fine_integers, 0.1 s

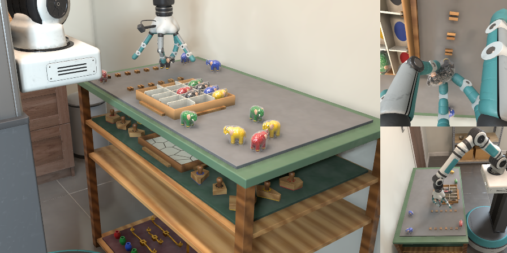R 562 238 108, 1 0 -100, 75 66 1, 31, tips 0 -23 147, 104 -34 137, 14 19 147, -14 19 147, -108 -35 134. Base. Camera -309 -1164 522, 53 76 -38, 82 -57 0
56235,23795,10756,12931,28551,84,3075,0,-2318,14700,10377,-3354,13713,1393,1879,14670,-1409,1887,14674,-10768,-3534,13387,0,0,0

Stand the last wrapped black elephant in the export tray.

51943,20304,10758,8328,30303,0,1570,0,-1927,14528,10714,-3457,13419,1364,1599,14570,-1377,1613,14575,-10817,-3548,13360,-4,4,-1
